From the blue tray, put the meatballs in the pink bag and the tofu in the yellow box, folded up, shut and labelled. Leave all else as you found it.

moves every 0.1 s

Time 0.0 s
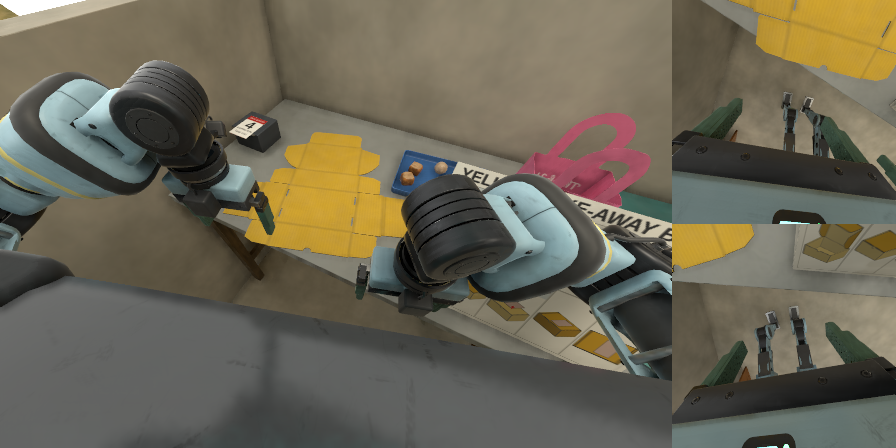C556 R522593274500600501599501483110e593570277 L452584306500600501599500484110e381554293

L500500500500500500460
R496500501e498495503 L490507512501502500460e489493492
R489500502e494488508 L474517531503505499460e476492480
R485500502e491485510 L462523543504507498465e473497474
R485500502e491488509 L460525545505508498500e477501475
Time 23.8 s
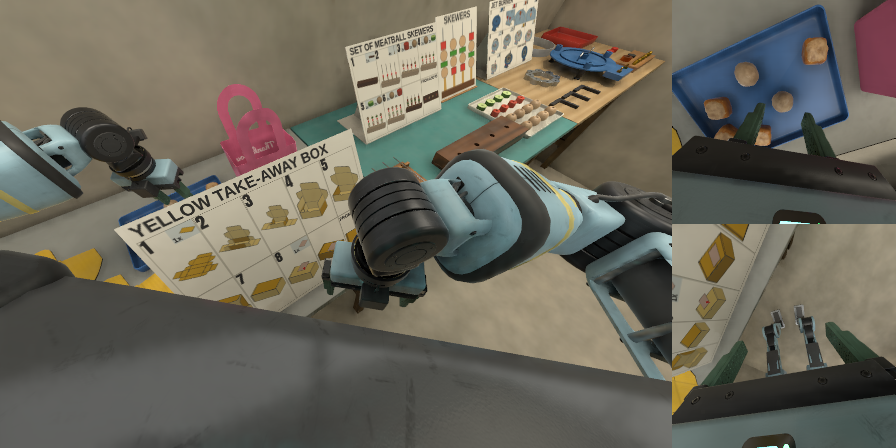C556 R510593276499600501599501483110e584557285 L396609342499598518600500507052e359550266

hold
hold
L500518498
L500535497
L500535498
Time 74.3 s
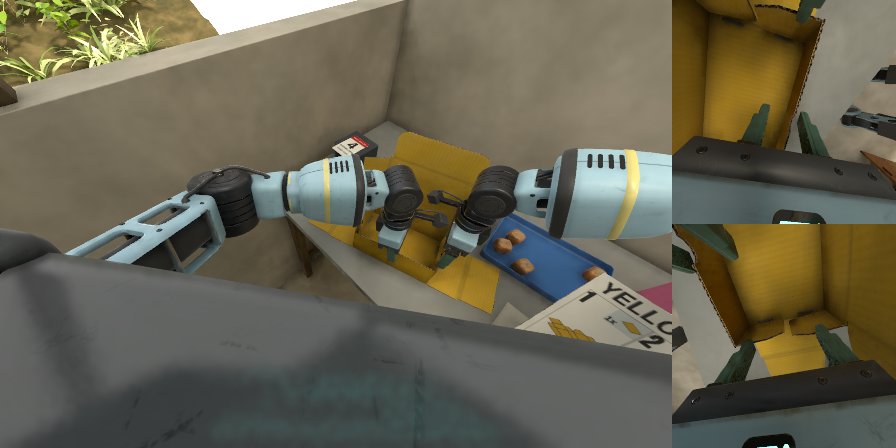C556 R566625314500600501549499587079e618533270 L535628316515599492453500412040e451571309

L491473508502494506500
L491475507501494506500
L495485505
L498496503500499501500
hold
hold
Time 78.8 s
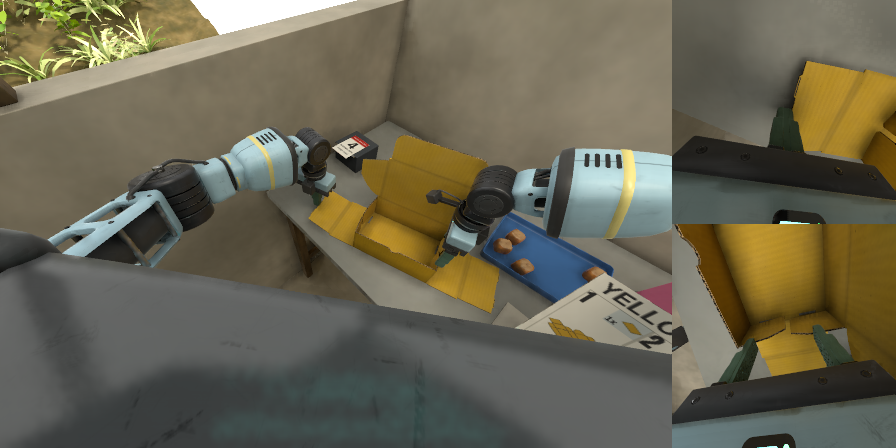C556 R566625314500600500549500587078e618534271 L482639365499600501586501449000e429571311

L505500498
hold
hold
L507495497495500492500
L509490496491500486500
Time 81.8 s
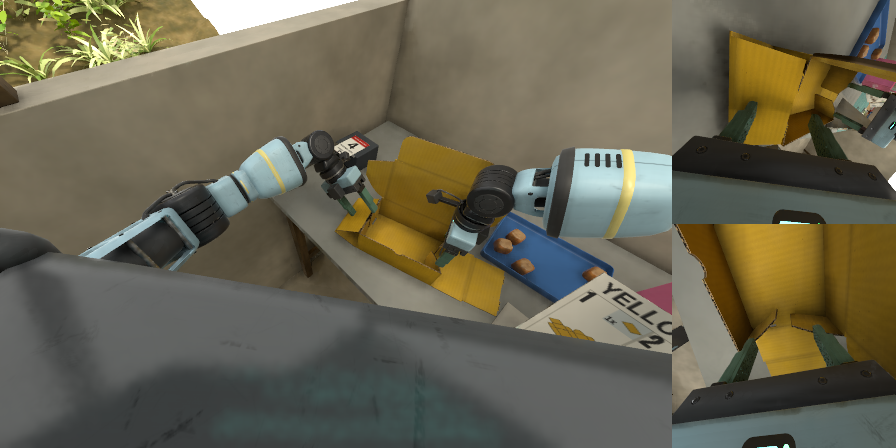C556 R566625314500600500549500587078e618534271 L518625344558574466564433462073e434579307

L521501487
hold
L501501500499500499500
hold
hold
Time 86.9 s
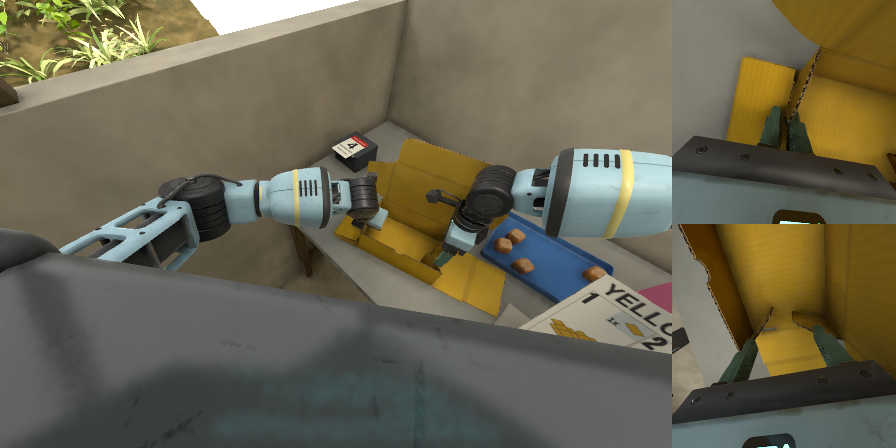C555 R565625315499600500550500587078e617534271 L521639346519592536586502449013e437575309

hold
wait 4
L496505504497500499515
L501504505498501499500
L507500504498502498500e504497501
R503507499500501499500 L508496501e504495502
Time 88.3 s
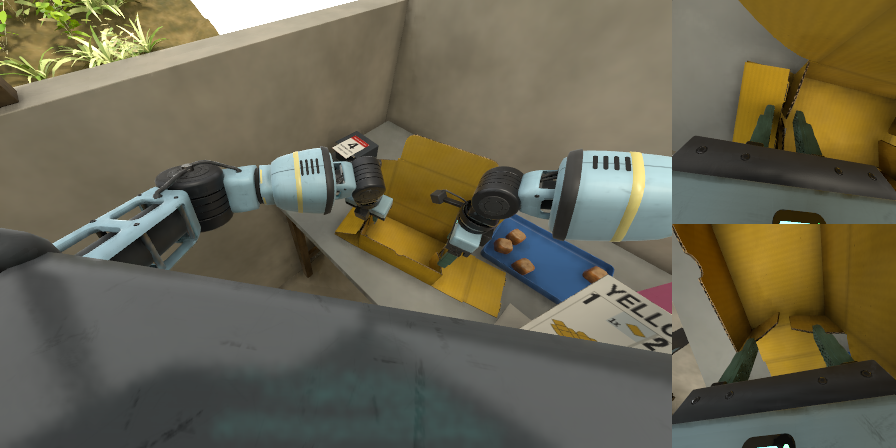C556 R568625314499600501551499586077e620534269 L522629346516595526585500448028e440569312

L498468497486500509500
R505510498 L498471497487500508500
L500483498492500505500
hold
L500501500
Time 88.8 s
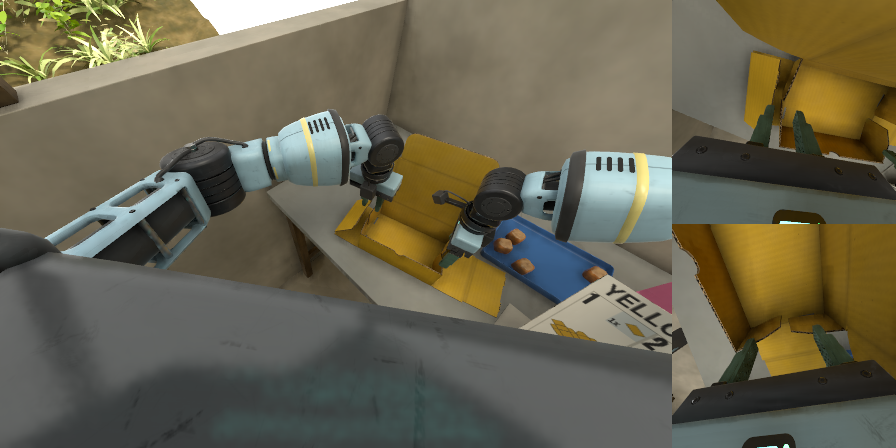C556 R569625314500600501552499585077e620534269 L521617345506599509585500448028e446562313

hold
L499501502
R502509500 L492506504
R500509501 L486512505e487502501
L487518505
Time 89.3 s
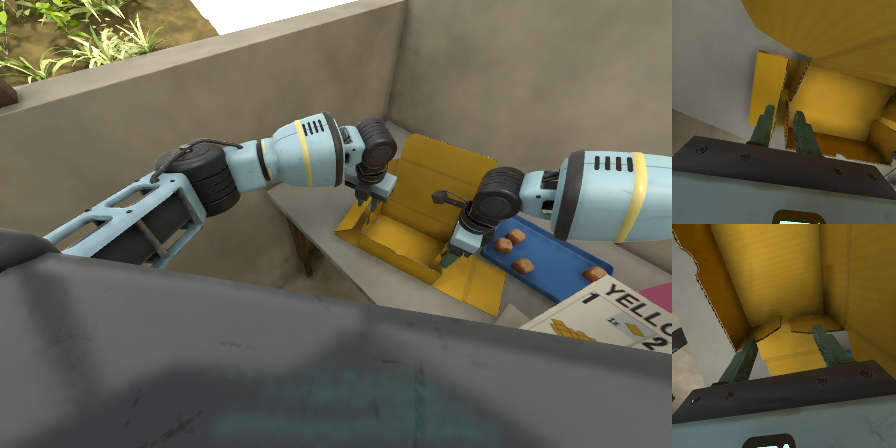C556 R568625314500600501552499585077e619534269 L517620346506599509585500448028e443563314

R501509501499501500500 L493521505
R501509500 L497523503
L500522502
L500521501
L499519500
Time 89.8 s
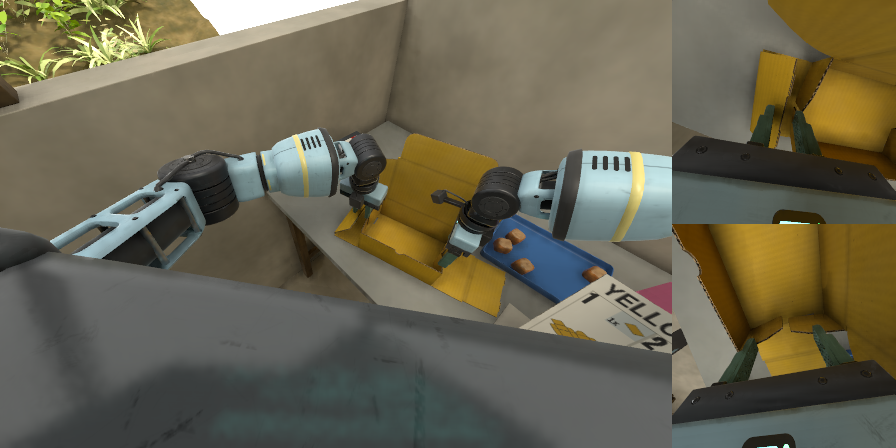C555 R568625314501600502553498585077e619534270 L516629347507599509585499448027e442567313

L497519500
L495518502
L494504507
L492491508
L490491507
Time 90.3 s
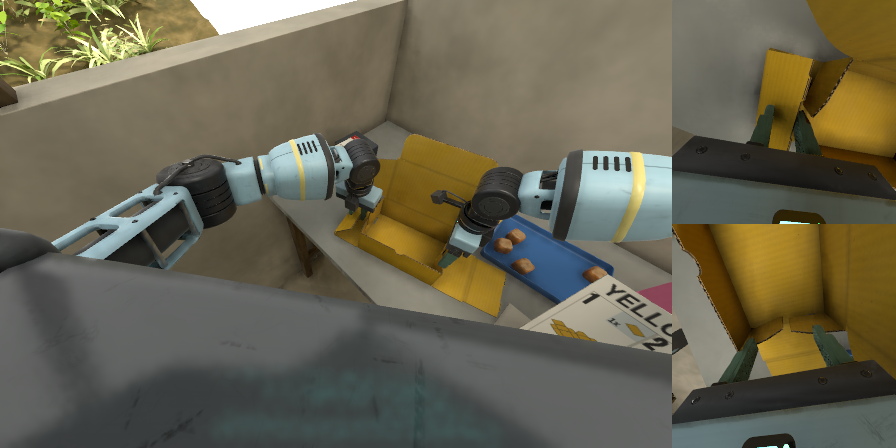C556 R568625314500600501553499585078e619534269 L512632349506599509585500448028e440568312

L490493507
L490497508
L489501508
L489505508
L490509507
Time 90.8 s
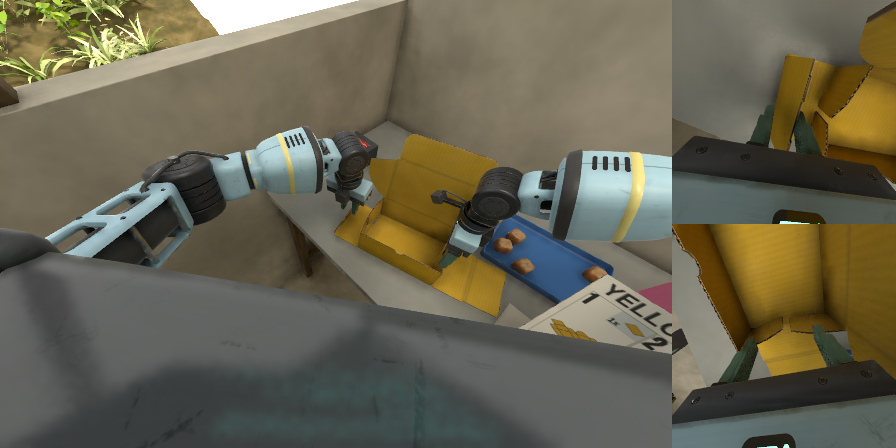C556 R568625314500600501553499585078e619534269 L506630352506599509585500448028e436567312

L493510505
L496510504
hold
hold
L501501500
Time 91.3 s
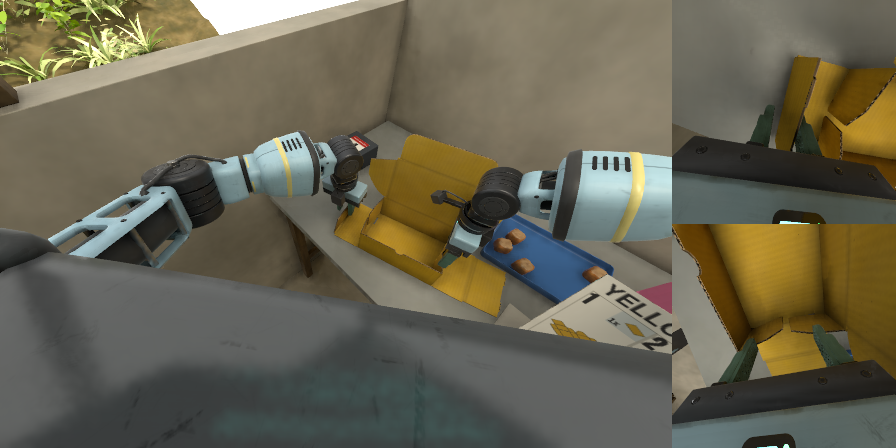C556 R568625314500600501553499585077e619534269 L504634354506599509585500448028e435569312

hold
L500501501499500500472
L500501501
L501501501500500500500
hold
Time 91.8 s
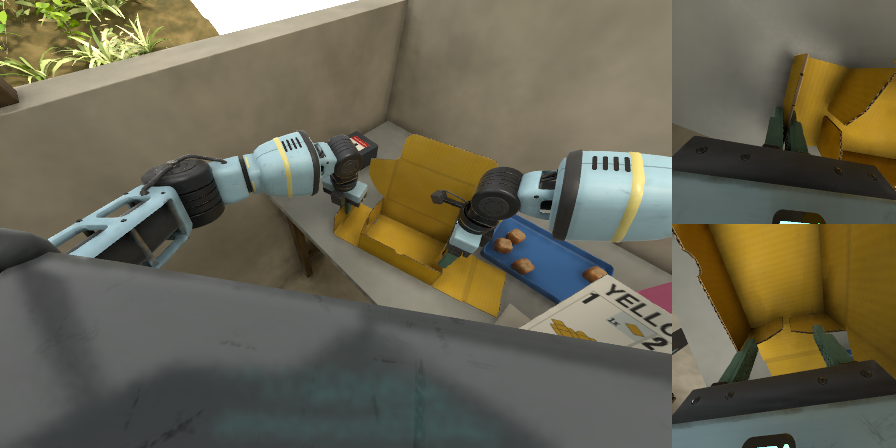C556 R568625314500600501553499585077e619534269 L504634354506599509585500448003e435569312

hold
hold
L501500501
L502493500e499493503
L503485499
L505481498
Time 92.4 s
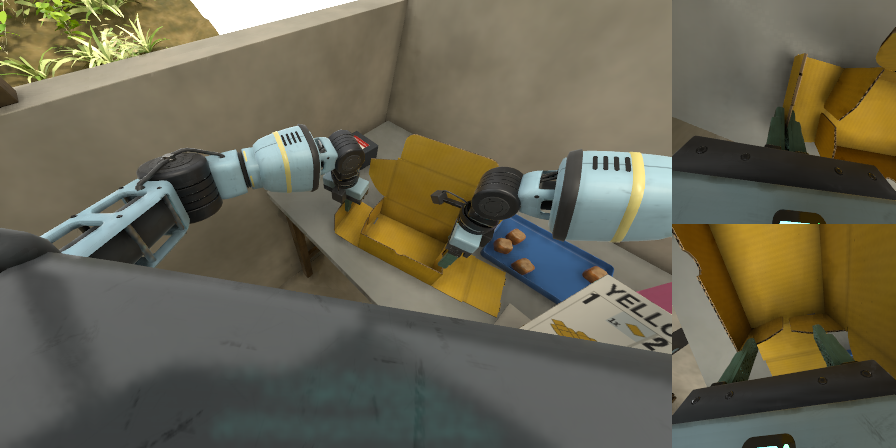C556 R568625313500600501553499585078e619534269 L505629353505599509585500448002e434566313

L507480497
L510479495
L514480493
L518482491
L520483489
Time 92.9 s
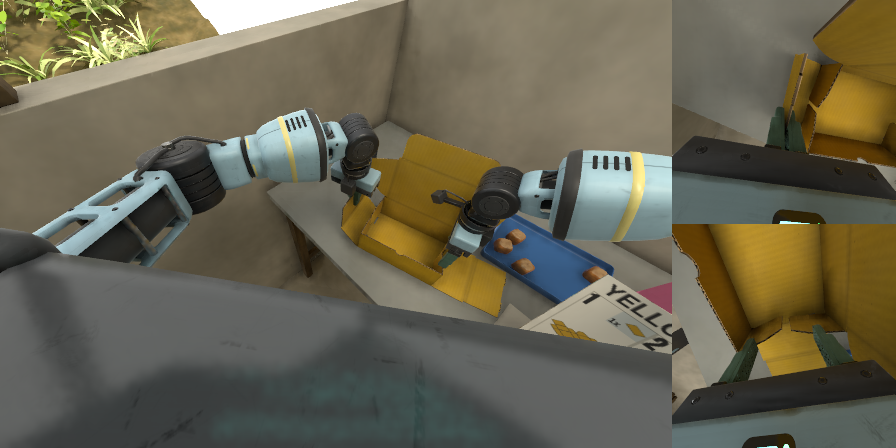C556 R568625314500600501553499585078e619534269 L511618350505599509585501448002e437562314

L520487489
L520490489
L520493489
R502509500 L518496490
L511498494
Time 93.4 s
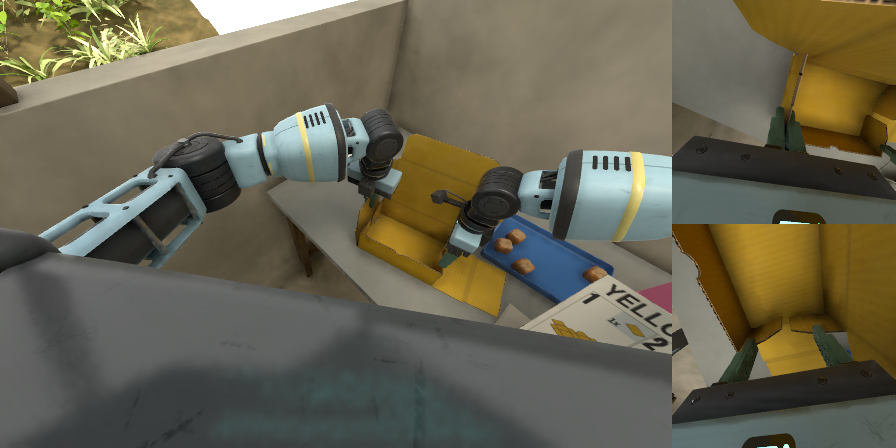C556 R568625314500600501553499585077e619534269 L520614344505599509585500448002e444560314

hold
L501501501
L501501501
L501501501500500500538
L499501502
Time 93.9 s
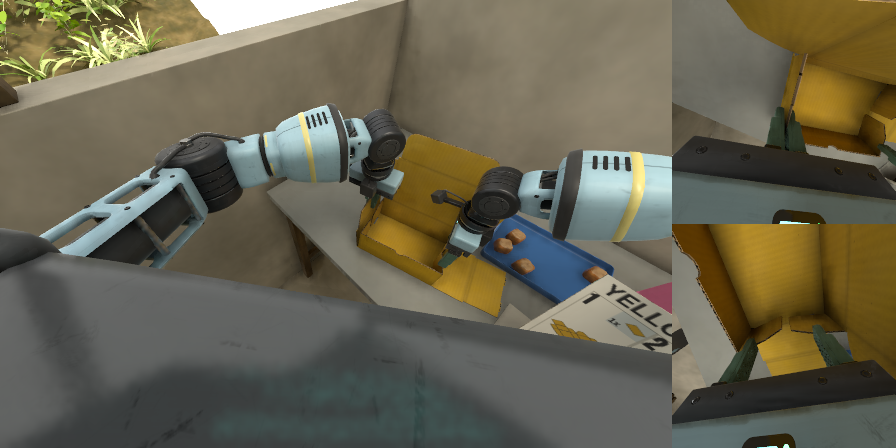C556 R568625314500600501553499585077e619534269 L521614343505599509585500448009e445560314

L497499503
L495491505
L495481505e494487504
L495475505
L492475506498500500500
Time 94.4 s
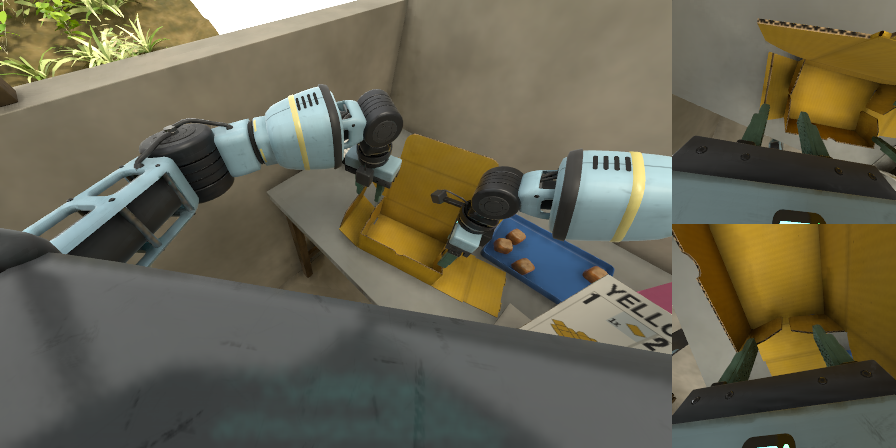C556 R568625314500600501553499585077e619534269 L517605345506599509585500448040e442556315

L483484512491501497500
L474496518485501494500
L472505519485500491500
L477507516490500489500
L487506509495500493500
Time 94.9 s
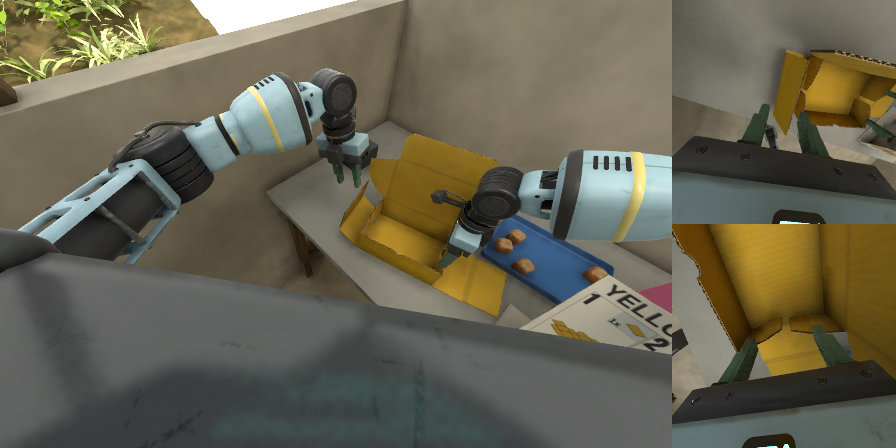C556 R568625314500600501553499585077e620534269 L505604353520597488583477449040e433557315

hold
hold
L501501501500500500500
L501501501
L498505502498500497522
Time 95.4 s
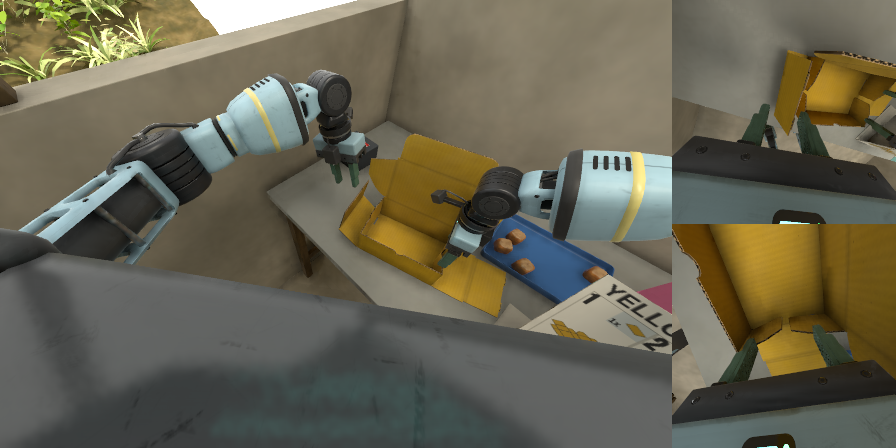C556 R568625314500600501553499585078e619534269 L505604353521597487582475449040e432558315

L494514505495500492500
L491520507492500488500
L490521507491500486500
L493521505492500486500
L500521502492500486500
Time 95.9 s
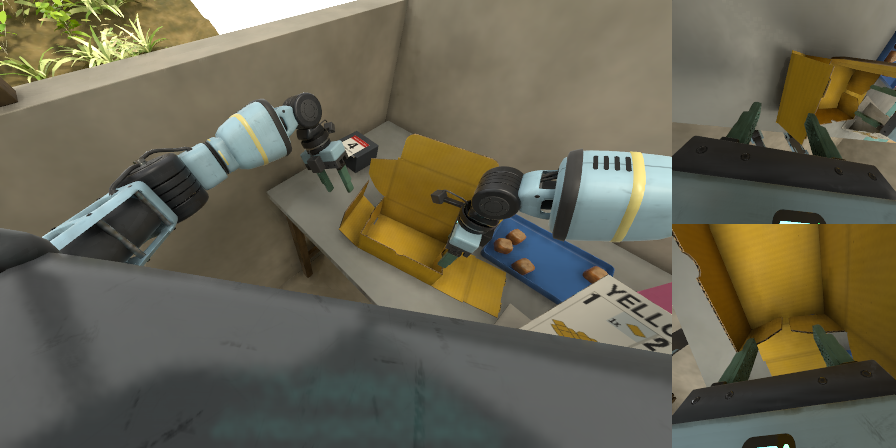C556 R568625314500600501553499585078e619534269 L500615356543586474573449454062e427567312

L504520499492500487500
L505519498491500487500
L507517497492500487500
L510514496493499489500
L512512494494499491500
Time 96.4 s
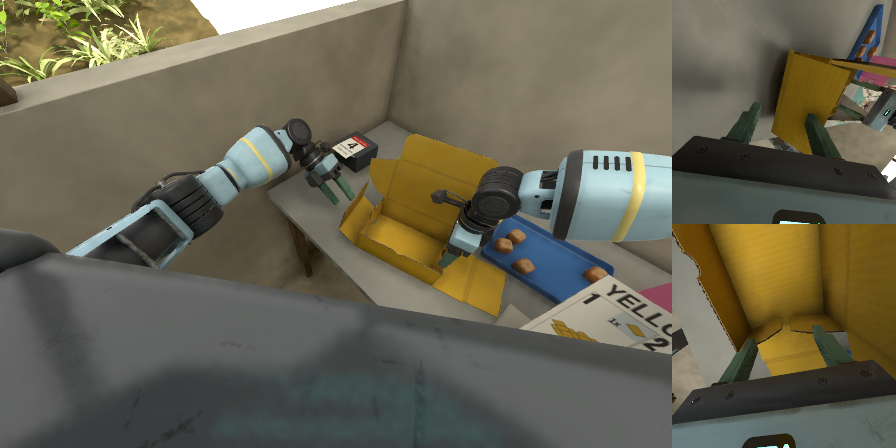C556 R568625314500600501553499585078e619534269 L503623354560570463560429463062e431576309

L512511494494500491500
L514510492495500491500
L519507490496500493500
L521506489497500496500e509505497
L518502491
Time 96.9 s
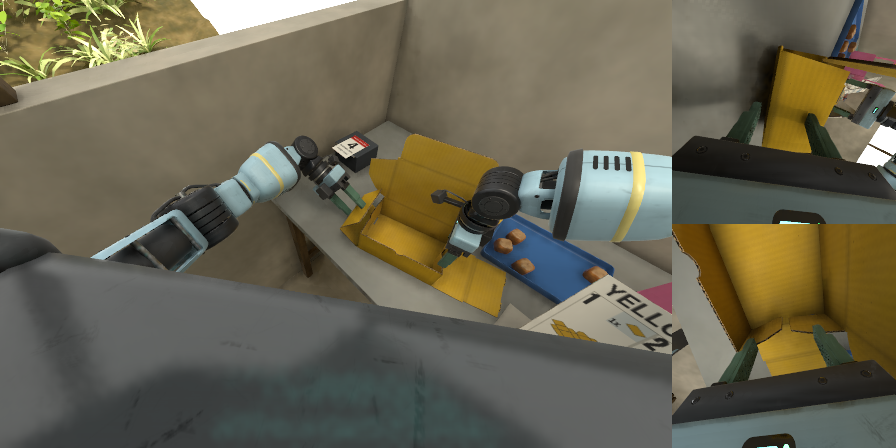C556 R568625314500600501553499585078e619534269 L513627348570558457549418470062e437580307

L514498492
L513494492501500502500
L513493492503500505500
L514493492504500507500
L515495492504500507500
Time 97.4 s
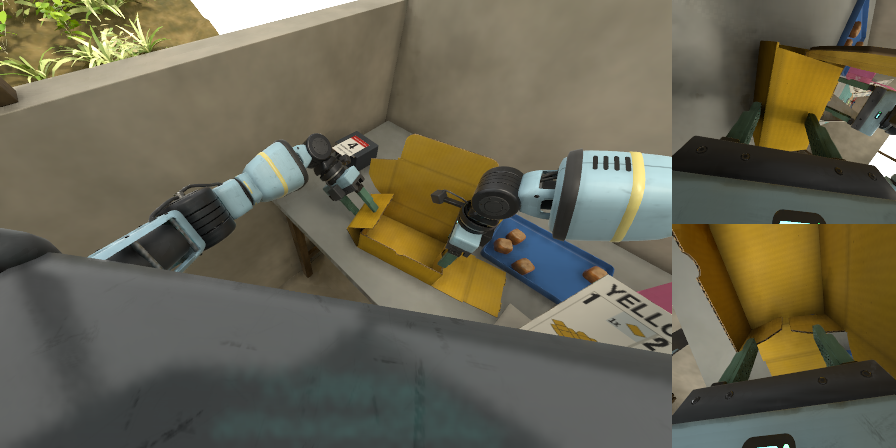C556 R568625314500600501553499585078e619534269 L519624344566564460554423467062e436581306

L515498492504500507500
L515502492505500508500
L515506492505500508500
L512506494503501506500
L507504497
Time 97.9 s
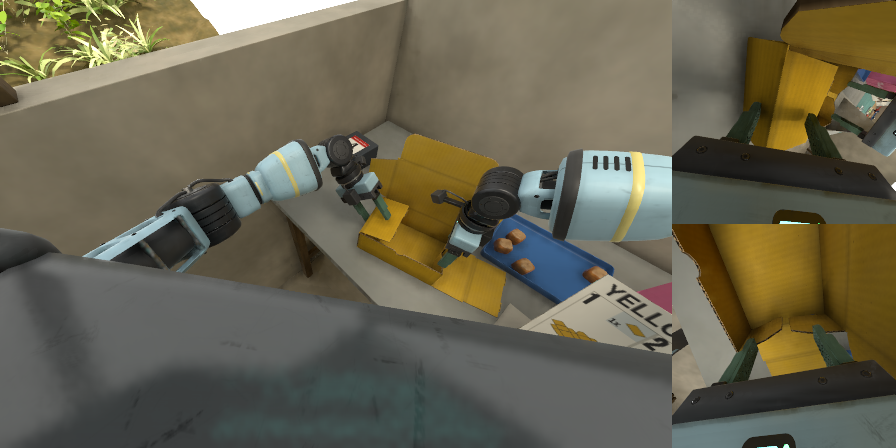C556 R568625314500600501553499585077e619534269 L526625340555576465564435460062e439579307

L502502500500500500500
hold
hold
L501503501503500504490
L501506501506500510500
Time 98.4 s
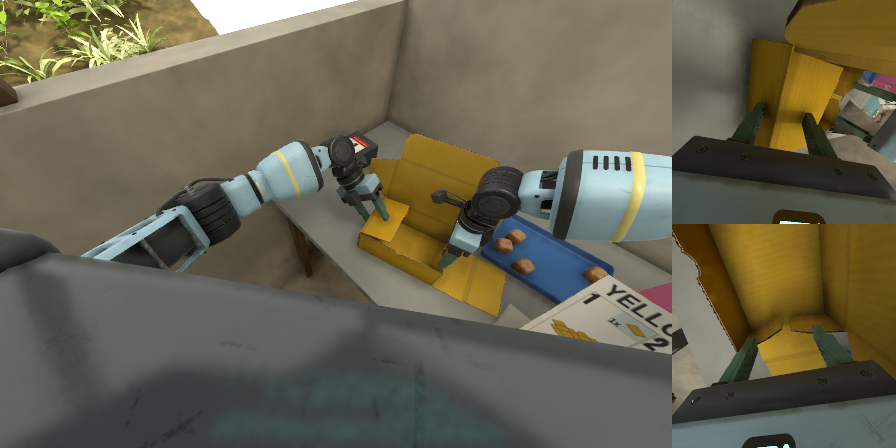C556 R568625314500600501553499585077e620534269 L526626340552580468568439458053e439578308

L503505500508500513500
L504507499509500514500e510486505
L504509499509500515500
L503511499509500515500
L503514499509501515500
